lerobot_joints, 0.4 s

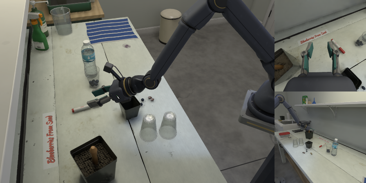R joints -15 42 14 111 15 -36 -18, 653 240 191, 82 30 -48, 34 -94 0, 46. Camera 231 700 771, 35 -65 -67, -88 -48 0
{"j1.pos": -15.0, "j2.pos": 42.4, "j3.pos": 13.6, "j4.pos": 111.2, "j5.pos": 15.2, "j6.pos": -35.8, "j7.pos": -17.7, "grip.pos": 47}

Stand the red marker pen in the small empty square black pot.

{"j1.pos": 0.9, "j2.pos": 51.8, "j3.pos": 20.6, "j4.pos": 95.2, "j5.pos": -4.4, "j6.pos": -11.4, "j7.pos": -18.3, "grip.pos": 47}
